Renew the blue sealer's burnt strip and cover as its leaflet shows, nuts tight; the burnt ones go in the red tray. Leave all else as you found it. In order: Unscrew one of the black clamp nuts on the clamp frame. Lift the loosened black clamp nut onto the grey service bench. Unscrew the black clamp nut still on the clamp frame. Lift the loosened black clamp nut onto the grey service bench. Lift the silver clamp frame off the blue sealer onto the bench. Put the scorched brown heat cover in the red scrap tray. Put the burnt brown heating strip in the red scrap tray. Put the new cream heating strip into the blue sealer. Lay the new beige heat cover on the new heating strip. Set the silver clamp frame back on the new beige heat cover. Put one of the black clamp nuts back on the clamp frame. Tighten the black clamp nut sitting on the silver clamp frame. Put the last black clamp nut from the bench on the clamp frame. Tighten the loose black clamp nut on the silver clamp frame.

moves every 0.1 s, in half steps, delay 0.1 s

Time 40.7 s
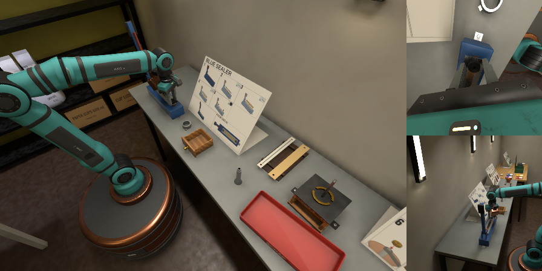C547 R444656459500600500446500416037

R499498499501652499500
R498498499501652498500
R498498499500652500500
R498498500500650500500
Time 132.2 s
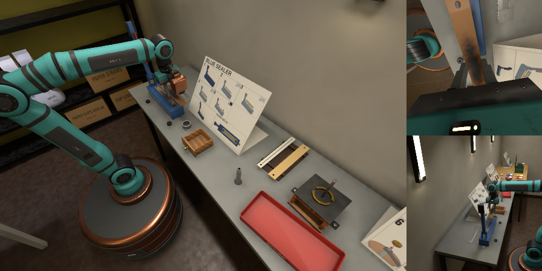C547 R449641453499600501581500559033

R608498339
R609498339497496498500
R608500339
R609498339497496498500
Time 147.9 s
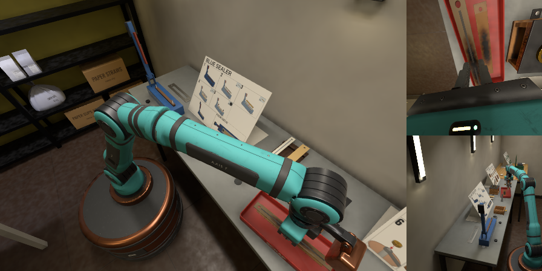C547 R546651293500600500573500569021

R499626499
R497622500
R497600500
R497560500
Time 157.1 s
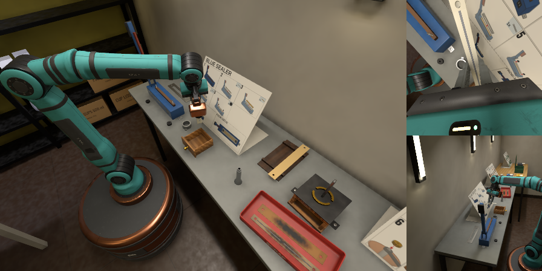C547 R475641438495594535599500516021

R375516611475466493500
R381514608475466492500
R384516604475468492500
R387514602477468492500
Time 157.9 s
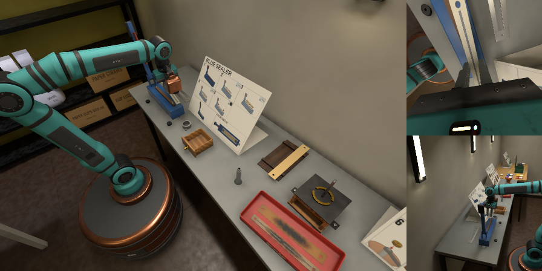C547 R439647471497600506587500549021

R453532542491488495500
R477526521
hold
hold
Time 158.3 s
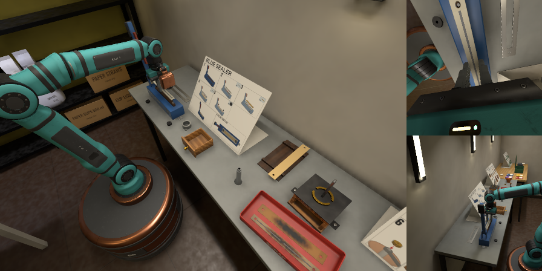C547 R430651480500600500582500557021

hold
R498498499
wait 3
R499498497
hold
hold
R499510497
R498520499
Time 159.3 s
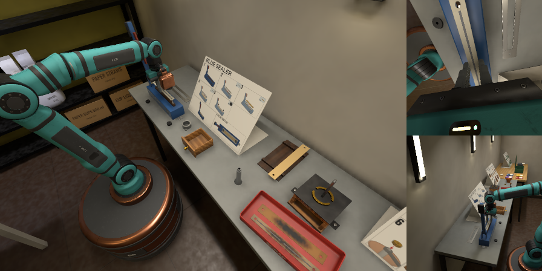C547 R430652480500600500582500557021

R498528499
R500532500
R500532500
R498530499
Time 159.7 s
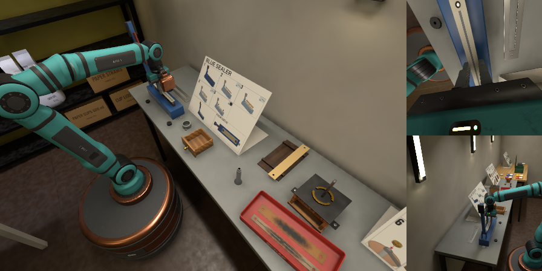C547 R430655480500600500582500557021

R498520499
hold
hold
hold
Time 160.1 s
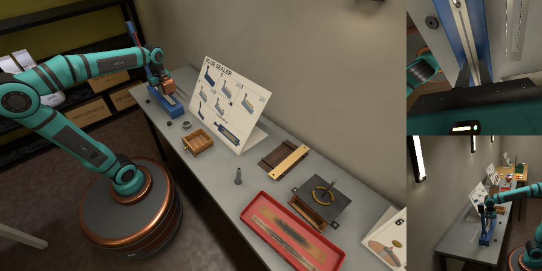C547 R430659480500600500582500557021

R499498497500498500529
hold
hold
R498498499500500500500
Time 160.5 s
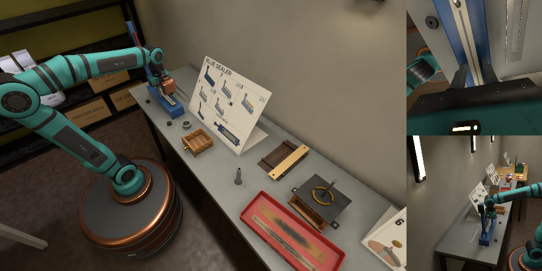C547 R430660480500600500582500557047

R498496499
R498476499
R503454492500502500500
R522438464503510502500
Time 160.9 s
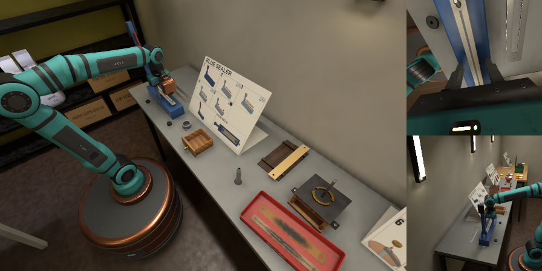C547 R430658480500600500582500557050

R546438430507518505500
R566454400511526505500
R578472384513530506500
R582484374513534505500
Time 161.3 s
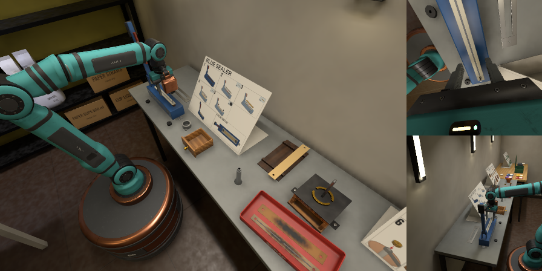C547 R435650473498600503586500551050

R586490371513534505500
R591492369513536504500
R595492367512536503500
R601492363509538504500
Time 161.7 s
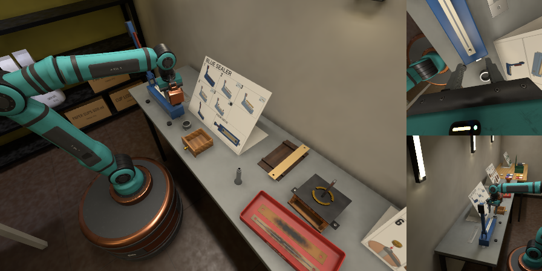C547 R450648452496599512594500533050

R609492359506538502500
R616492355504540501500
R622490353502540498500
R628490353500540498500
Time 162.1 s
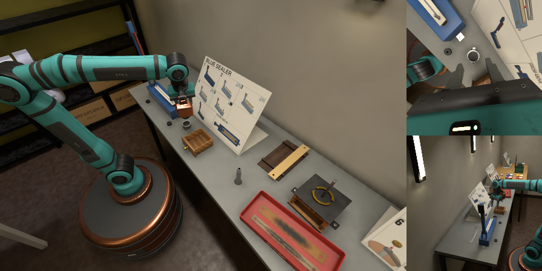C547 R466647431497598518599501514050

R631488355498540498500
R632488357496540500500
R637490361494542500500
R642492367492542500500
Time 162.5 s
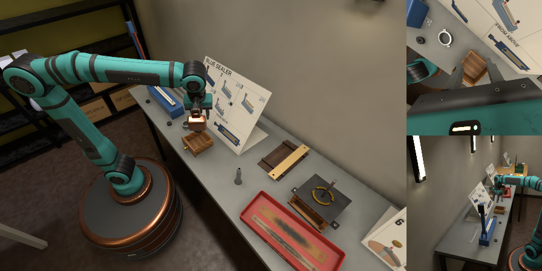C547 R484645412501598518600500495050

R648496374492544501500
R654498384490544502500
R659504394490546502500
R664508404490546501500
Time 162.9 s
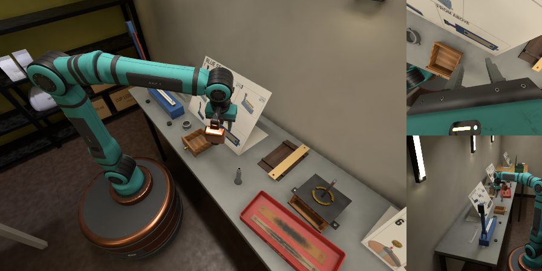C547 R509645390503599514595501470050

R672512415490548501500
R675516425490548502500
R678520437489550505500
R681522445490550506500
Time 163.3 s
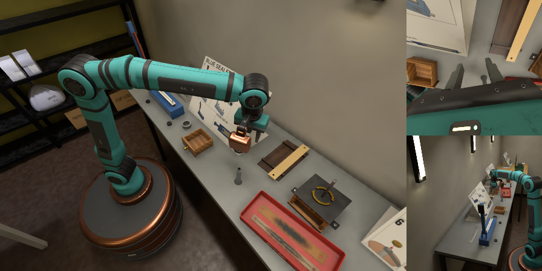C547 R535646377504600508585501447050

R675524453490548507500
R667524458492546506500
R638520467491538505500
R608516475494530503500
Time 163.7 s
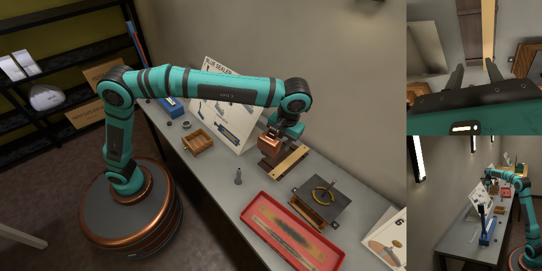C547 R562650370501600502569501428050

R567508485496518502500
hold
hold
R503498500
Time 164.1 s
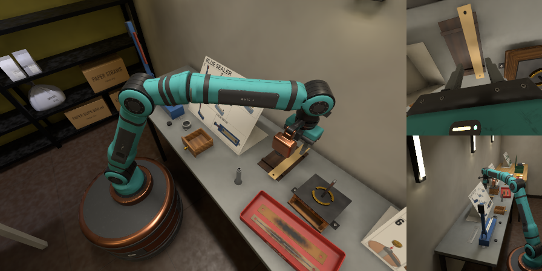C547 R573652367500600500561500421050

hold
hold
R498520499
R497546500
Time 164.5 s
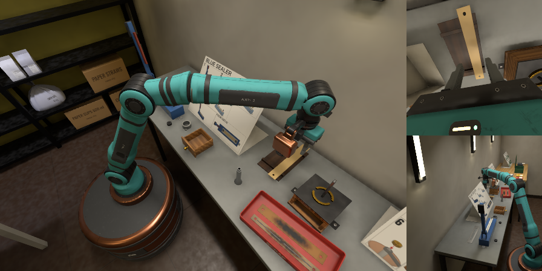C547 R573652367500600500561500421050

R497582500
R497604500
R497600500
R497582500
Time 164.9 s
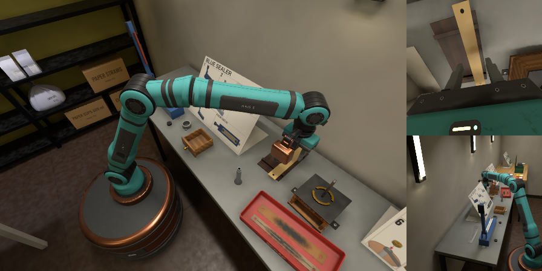C547 R573662367500600500561500421050

R497550500
R496526499
hold
hold
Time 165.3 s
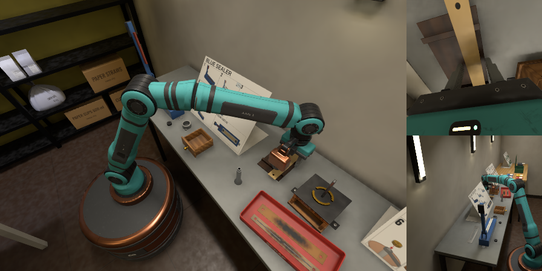C547 R573673367500600500561500421050

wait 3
R497496500
R497494500
hold
hold
R497496500
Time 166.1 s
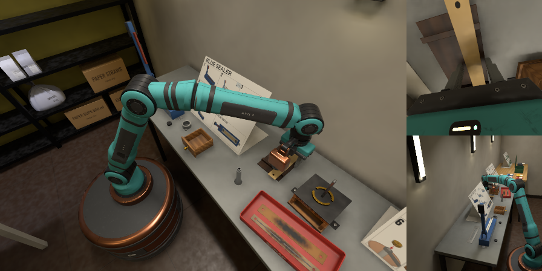C547 R573673367500600500561500421050

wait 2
R497496500500500500460
R497496500500500500460
R497496500500500500461
hold
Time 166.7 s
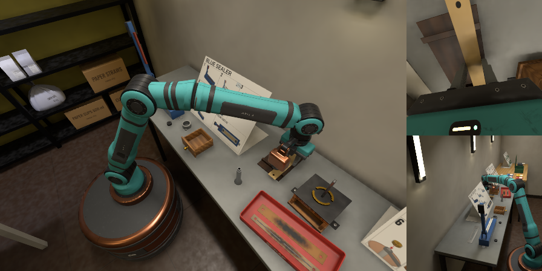C547 R573673367500600500561500421033

R497484500
R497460500
R498438499
R498422499
R498430499
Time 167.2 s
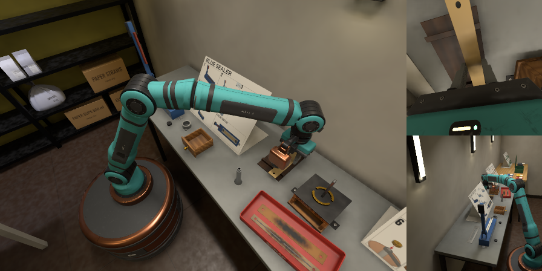C547 R573669367500600500561500421033

R497452500
hold
hold
hold
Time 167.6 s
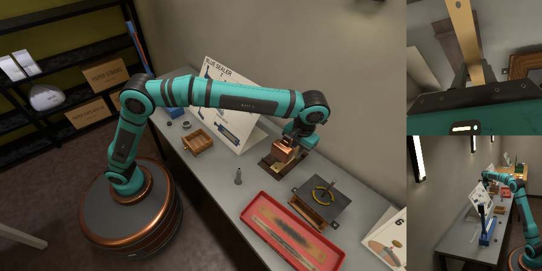C547 R573661367500600500561500421033

hold
R481484492501498498500
R458470485504492495500
R422444473506486492500
R393424464509480489500
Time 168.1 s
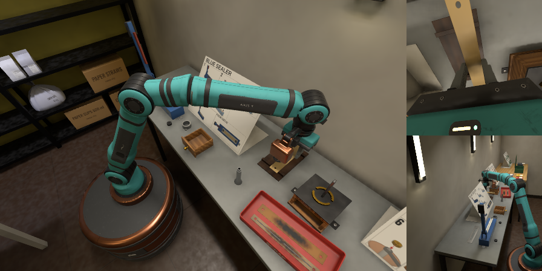C547 R571660367500600501562500422033

R367408460509474489500
R350404462511470488500
R338406474511464491500
R330412490510460493500
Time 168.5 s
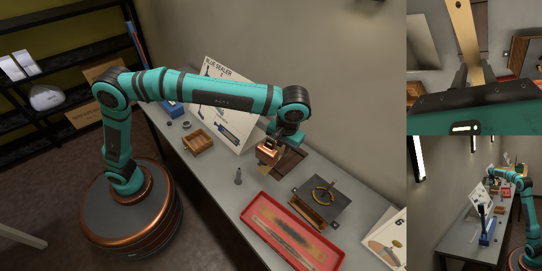C547 R554648361506600506571500430033

R325424515507456496500
R325438538503452497500
R329458567500450500500
R336476592497448502500
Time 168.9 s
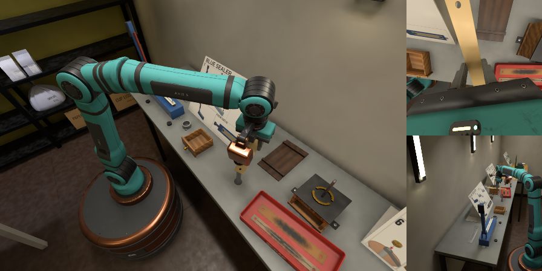C547 R528636362508599512585500447033

R347492613493448504500
R357504627491448504500
R364510635492450503500
R368514640492452502500
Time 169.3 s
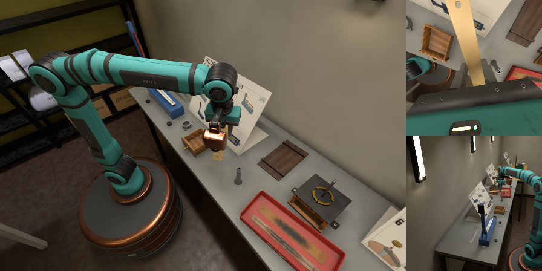C547 R504633377504599510596499472033

R371516644494454501500
R377518648494456501500
R381518651496458500500
R384518655496460500500
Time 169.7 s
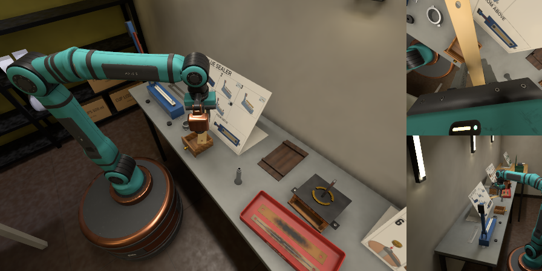C547 R485636399501600506600499497033

R387518659498462500500
R391520660498464500500
R392520657498466500500
R394522655498468500500
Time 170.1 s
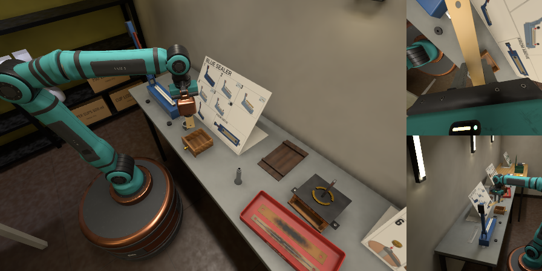C547 R468639423500600503598499518033

R397520655500468500500
R399520655500468500500
R398520654500466500500
R398520654500466500500
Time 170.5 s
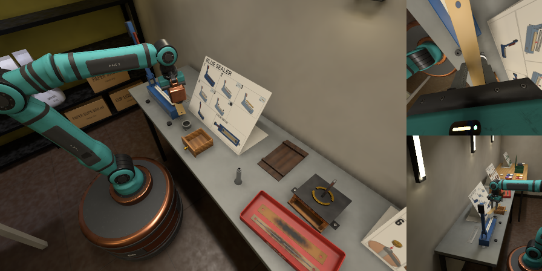C547 R452643446500600501594499535033

R399520653500468500500
R402520648500470500500
R421526623499476502500
R445534586501482503500
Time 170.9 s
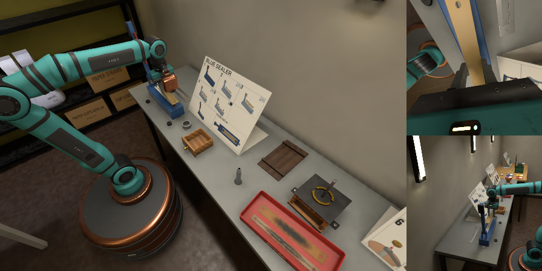C547 R437646469501600500586499551033

R467532548
hold
R494508508
hold
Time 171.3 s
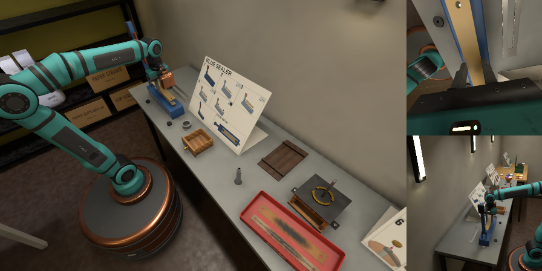C547 R430651480500600500582500557033

hold
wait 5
R501500498
hold
hold
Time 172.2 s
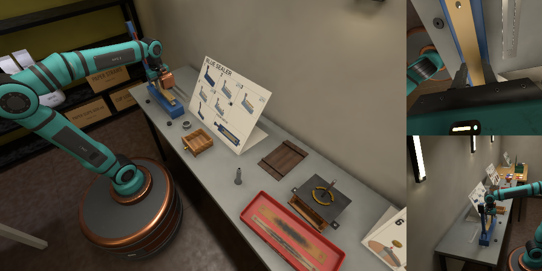C547 R430652481500600500582500557033

R498498499
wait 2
R498508499
R498518499
R498526499
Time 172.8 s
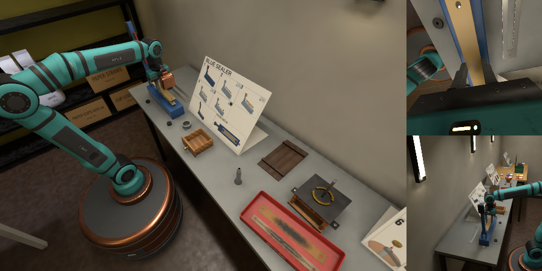C547 R430652481500600500582500557033

R500528497
R500528497
R500526497
R498518499
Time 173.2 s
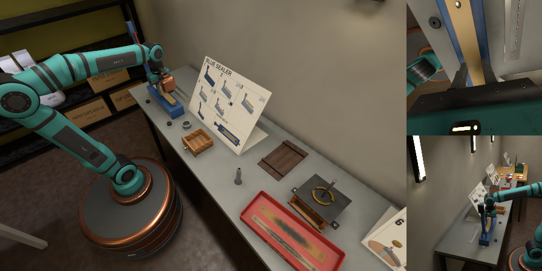C547 R430657480499600500582500557033

hold
hold
hold
hold
R498498499501500498531
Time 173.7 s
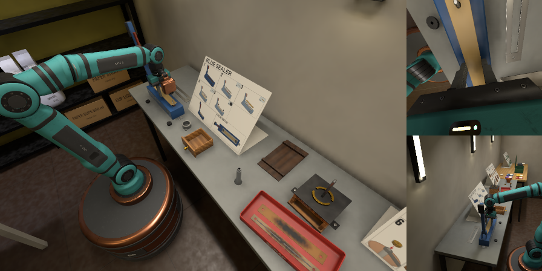C547 R430659480500600500582500557033

hold
hold
hold
R500484497
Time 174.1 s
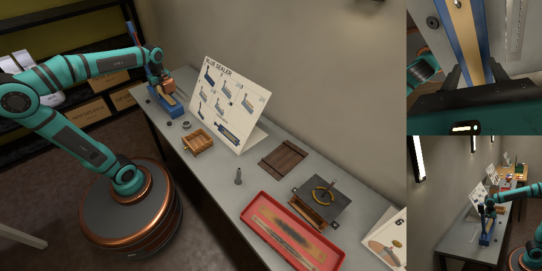C547 R430659481500600500582500557064

R500460497
R511448522
R535456566
R560480610
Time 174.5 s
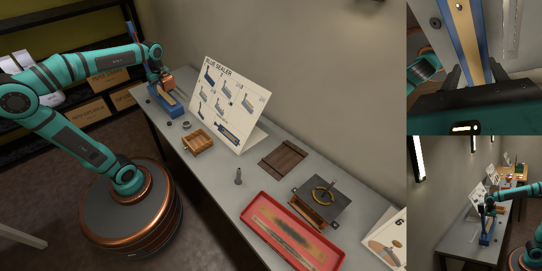C547 R430654482500600501582499557064

R577506641
R575520640
R563524620500500500500
R545518583
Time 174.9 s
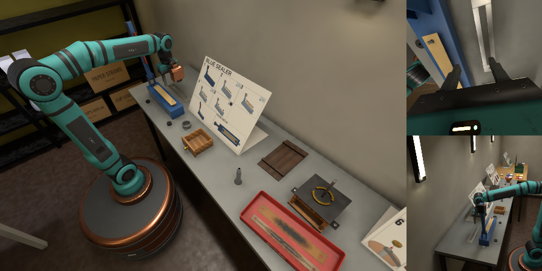C547 R441654502500600500582500557064

R526510547
hold
hold
hold
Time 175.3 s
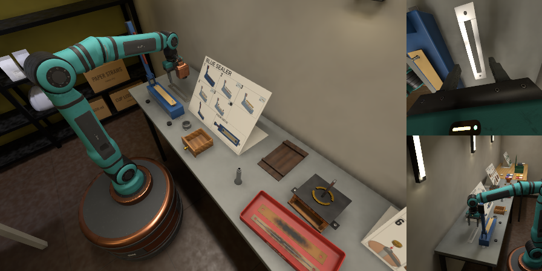C547 R446656510500600500582500557064

R498498499
hold
R498510499
R500532497
R500564497
R501594498
